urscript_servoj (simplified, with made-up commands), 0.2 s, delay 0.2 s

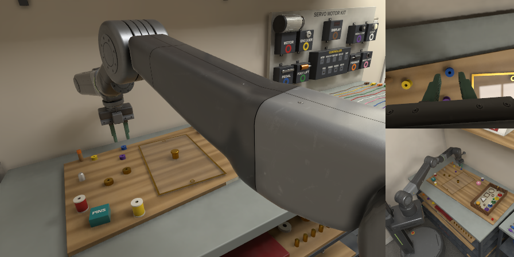R joints -41 82 13 -2 77 17, 718 471 64, 13 6 -99, 42 -91 0, 33. Torso joints 522. Base. Camera -32 171 381, 93 4 -38, 1 -100 -9
servoj([-0.7121, 1.4375, 0.2305, -0.0414, 1.3379, 0.2902])
rq_move(179)
set_torso([0.522])
set_base([0.000, 0.000, 0.0000])

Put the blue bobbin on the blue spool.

servoj([-0.7114, 1.4800, 0.2310, -0.0418, 1.2952, 0.2915])
